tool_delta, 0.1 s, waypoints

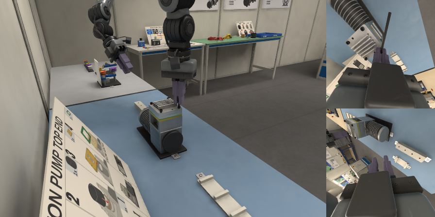R -158 208 879, 53 70 -47, -53 71 47, 20. L 43 243 602, 0 100 0, 93 0 -36, 4. Base. Camera 434, -1 42 91, 100 3 0

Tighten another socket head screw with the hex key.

R500499499500500499500 L500500500501500606496 B500500499
